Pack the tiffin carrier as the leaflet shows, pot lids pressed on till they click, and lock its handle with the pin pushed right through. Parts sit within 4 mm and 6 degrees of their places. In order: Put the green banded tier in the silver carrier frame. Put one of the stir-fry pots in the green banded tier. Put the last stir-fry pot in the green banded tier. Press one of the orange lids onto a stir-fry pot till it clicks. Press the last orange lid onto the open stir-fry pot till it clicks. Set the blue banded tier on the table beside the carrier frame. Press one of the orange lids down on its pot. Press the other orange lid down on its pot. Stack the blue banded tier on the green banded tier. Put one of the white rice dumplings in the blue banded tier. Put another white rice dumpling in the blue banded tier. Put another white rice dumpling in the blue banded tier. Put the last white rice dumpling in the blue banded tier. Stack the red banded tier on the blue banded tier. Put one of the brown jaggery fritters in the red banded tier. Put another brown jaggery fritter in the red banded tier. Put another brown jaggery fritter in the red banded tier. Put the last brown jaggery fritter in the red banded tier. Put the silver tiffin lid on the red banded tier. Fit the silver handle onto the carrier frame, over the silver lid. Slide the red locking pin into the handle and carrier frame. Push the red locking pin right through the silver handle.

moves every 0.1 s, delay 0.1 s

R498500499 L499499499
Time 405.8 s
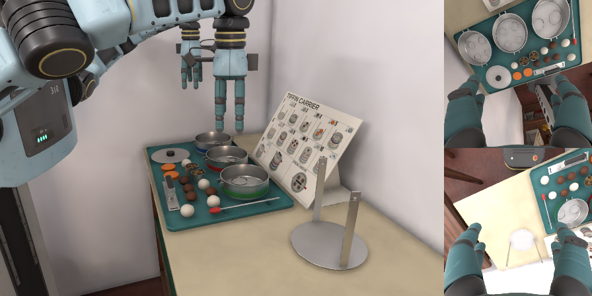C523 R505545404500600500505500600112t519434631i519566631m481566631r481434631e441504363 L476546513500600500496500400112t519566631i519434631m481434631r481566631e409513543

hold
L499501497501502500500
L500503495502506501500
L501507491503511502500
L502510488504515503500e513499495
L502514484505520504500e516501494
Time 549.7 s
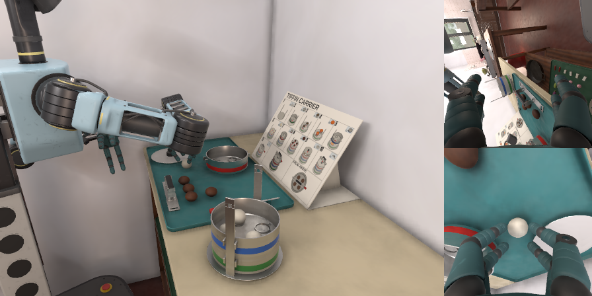C523 R465619518511597523411500545032t519476631i519524631m481524631r481476631e479563431 L408604487538542417499589545112t519566631i519434631m481434631r481566631e321606502

R499516499
hold
R499504499
hold
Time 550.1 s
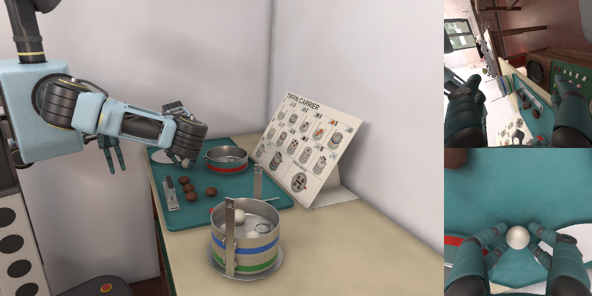C523 R465624518511597523411500545032t519476631i519524631m481524631r481476631e478566431 L408604487538542417499589545112t519566631i519434631m481434631r481566631e321606502

Rt500506500i500494500m500493500r500506500
Rt500512500i500488500m500487500r500512500
Rt500512500
Rt500501499i500498499m500497498r500502499
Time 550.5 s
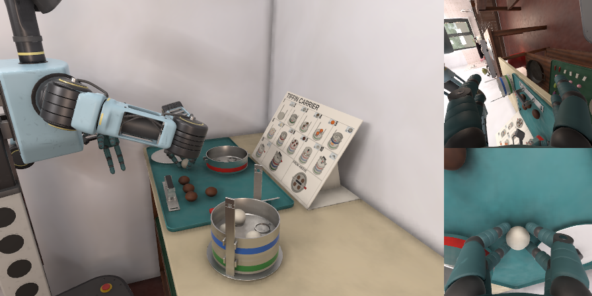C523 R465624518511597523411500545020t519482631i519518631m481519632r481481631e478566431 L408604487538542417499589545112t519566631i519434631m481434631r481566631e321606502

Ri500499498m500497497r500502498
hold
Ri500499499
hold
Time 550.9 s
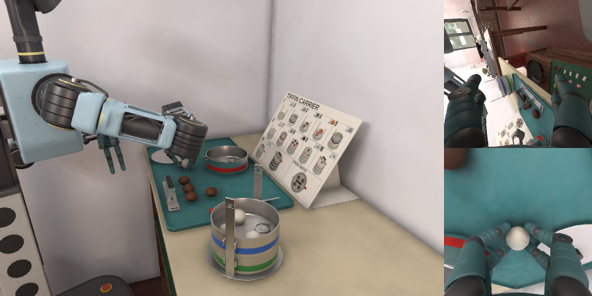C523 R465624518511597523411500545020t519481630i519518630m481518631r481481631e478566431 L408604487538542417499589545112t519566631i519434631m481434631r481566631e321606502

hold
R503495492
R507490484
R513484473501502500500
R517480465501504500500
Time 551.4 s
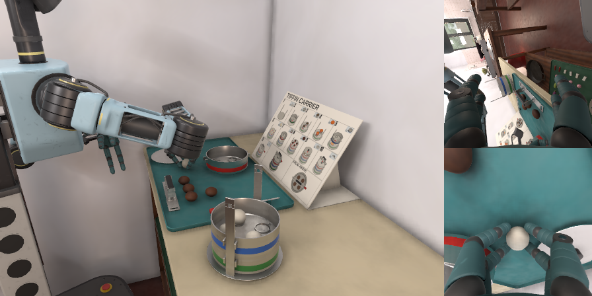C523 R466623516511597523411500545020t519481630i519518630m481518631r481481631e478565429 L408604487538542417499589545112t519566631i519434631m481434631r481566631e321606502

R522476456500507500500
R525472449500509500500
R527469445500511500500m500498500e503478445
R527468443500512499500
